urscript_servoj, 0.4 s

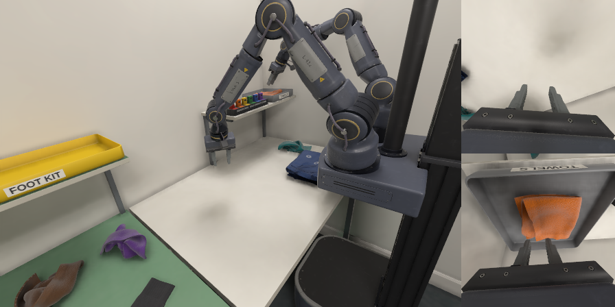R joints -10 32 -25 67 1 49 -16, 656 -321 410, 52 2 -86, -3 100 0, 30. L joints 0 33 -29 102 18 35 -78, 478 333 193, 20 -16 -97, 63 78 0, 44. Torso joints 551. Base. Camera -83 854 563, 64 -65 -41, -74 -66 -9
servoj([-0.1681, 0.5585, -0.4319, 1.1745, 0.0258, 0.8536, -0.2741]) # right
rq_move(186) # right
servoj([-0.0009, 0.5745, -0.5083, 1.7834, 0.3191, 0.6041, -1.3602]) # left
rq_move(152) # left
set_torso([0.551])
set_base([0.000, 0.000, 0.0000])

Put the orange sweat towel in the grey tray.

servoj([-0.1367, 0.7319, -0.4271, 0.9380, 0.0393, 0.9869, -0.2246]) # right
rq_move(193) # right
set_base([0.000, 0.000, -0.0001])
